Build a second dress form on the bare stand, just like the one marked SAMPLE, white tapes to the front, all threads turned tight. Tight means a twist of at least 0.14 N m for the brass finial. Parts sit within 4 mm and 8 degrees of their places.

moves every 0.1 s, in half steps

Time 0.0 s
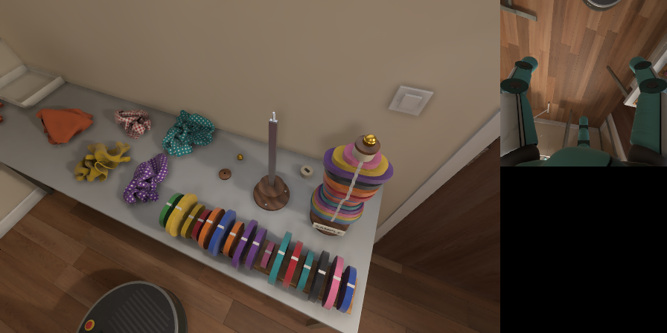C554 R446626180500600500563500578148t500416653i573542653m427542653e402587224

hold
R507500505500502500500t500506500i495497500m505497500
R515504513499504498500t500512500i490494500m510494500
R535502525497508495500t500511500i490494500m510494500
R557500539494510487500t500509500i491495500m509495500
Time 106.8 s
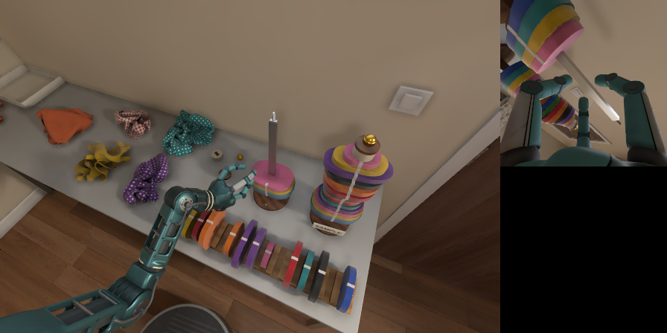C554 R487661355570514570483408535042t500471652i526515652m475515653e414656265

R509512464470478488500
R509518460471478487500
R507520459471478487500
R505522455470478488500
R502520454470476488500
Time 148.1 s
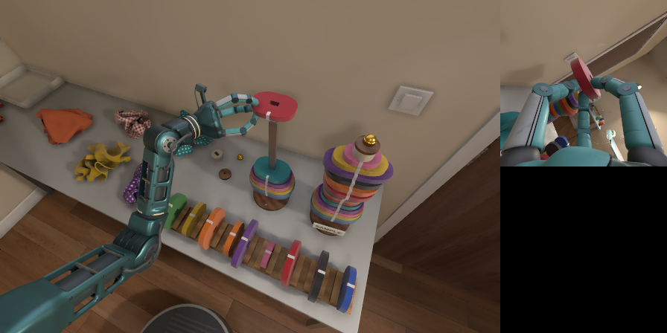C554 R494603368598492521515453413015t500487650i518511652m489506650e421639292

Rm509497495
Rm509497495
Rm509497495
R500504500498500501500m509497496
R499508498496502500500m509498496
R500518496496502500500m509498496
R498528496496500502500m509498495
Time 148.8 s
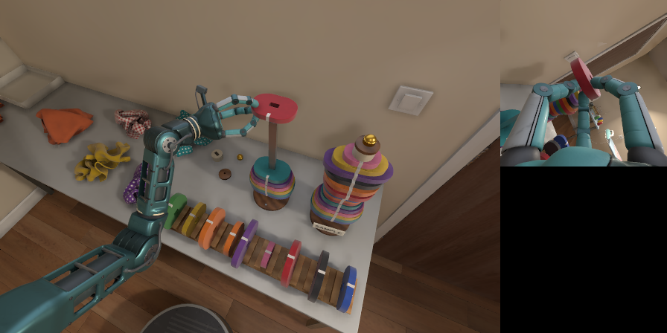C554 R494604368598493520514451414015t500487650i518511652m489506650e420639291

R499536498m510498495
R500538500m510498496
R500540500i486492493m509498496
R500538500m509498496
R500530500m510498496
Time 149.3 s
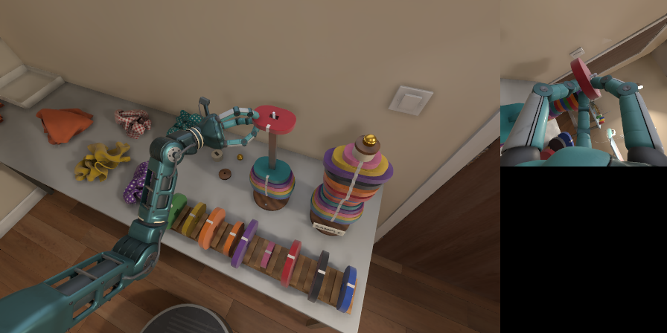C554 R494615368598494520515450415015t500487650i518511652m489506650e419643288

R499520498m510498496
Rm510498496
R500502500m510498495
Rm510498495
Rm510498495
Rt500502499i490494495m507499497
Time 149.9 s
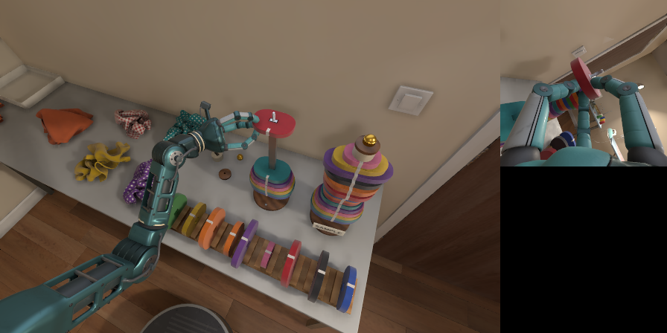C554 R494618367598494520515450415015t500487650i518511652m489506650e418644287

Rt500501500i496498499m502500499
Rt500499500i501500500m499500500
Rt500499500m499501500
Rt500498500i501500499m498501500
Rt500497500i501500499m498501500
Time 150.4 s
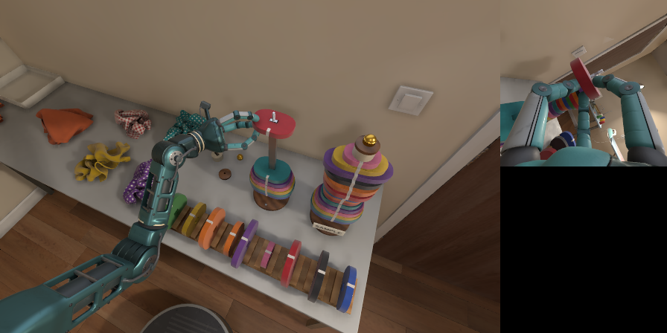C554 R494618367598494520515450415020t500485651i522513652m487507650e418644287

Rt500491500i504502499m493504500
Rt500483501i510506500m485509502
Rt500485501i510506500m484509502
Ri505503501m490506502
Rt500497501i500500501m497502501
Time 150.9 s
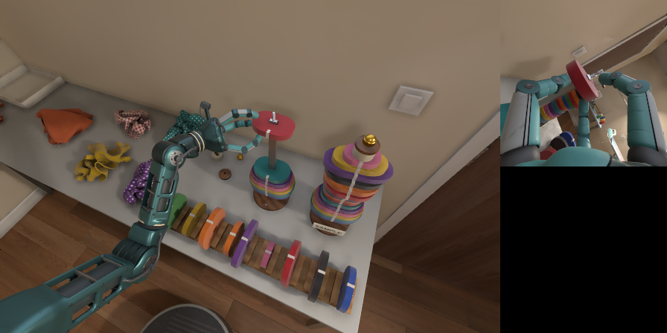C554 R494618367598494520515450415050t500468652i531518652m472516652e418644287

R500504500i499499500
R500514500t500502500i496498499m503498499
R500532500t500508498i490494497m510494497
R500550500t500511497i486492495m514492495
R500572500t500507498i491495497m508495497
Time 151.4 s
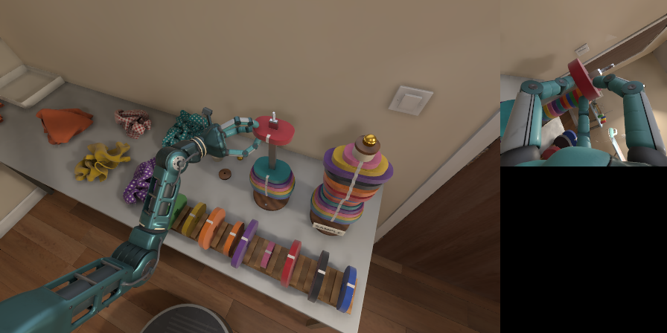C554 R494625367598494520515450415029t500476650i520512649m481511649e418645285

R498590501t500493502i506503502m492504502
R497600499t500490503i510506504m488507504
R497602499m488507503
R499604498t500498500i504502501m496502501
R497600499i500500499
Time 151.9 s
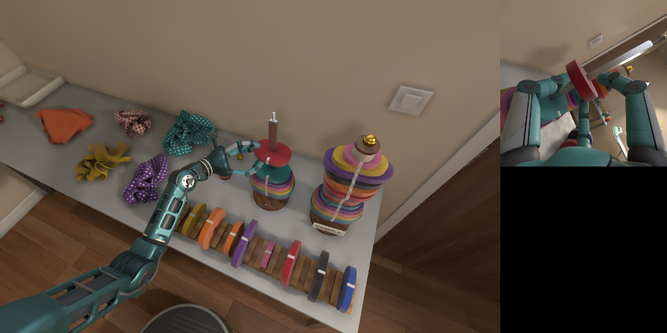C554 R494648367598494520514450414051t500467653i529517653m470517653e415649280

R492588497
R486570498i499500500m501499500
R473544495
R465524493
R468508494
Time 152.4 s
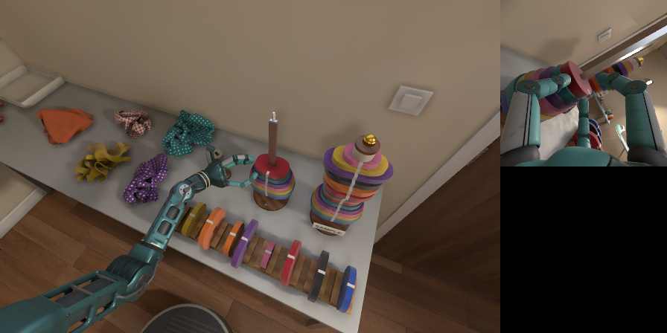C554 R488664366598494521515450415048t500468652i528516653m472516652e413651278

R478504495
R490500498
hold
hold
R499498494495500498500t500502500i498499500m502499500
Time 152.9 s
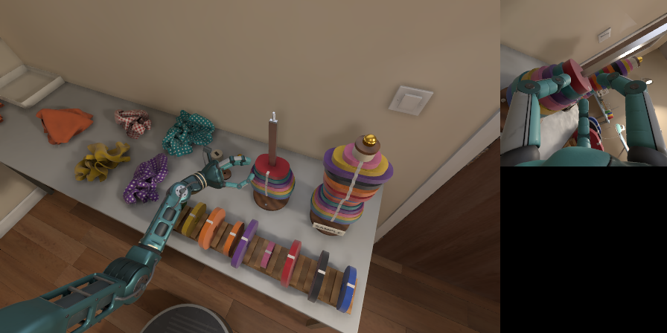C554 R486664366598494521515450415048t500468652i528516653m472516652e411652276

R497496486489498496500i495497499m504498499
R494494474482494495500t500509497i487493495m513493495
R494492465477492494500t500501500i497498499m503499499
R495488462471492487500t500499501i503502501m498501501
R500484464470492484500
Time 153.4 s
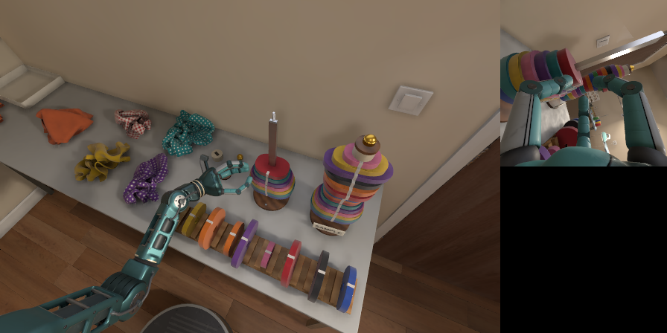C554 R485662358596491527515434427039t500471652i523514652m476514651e410656269

R504482471468492480500
R507482479467492478500
R508480485469494477500
R509482487469494477500
R508484489469492477500
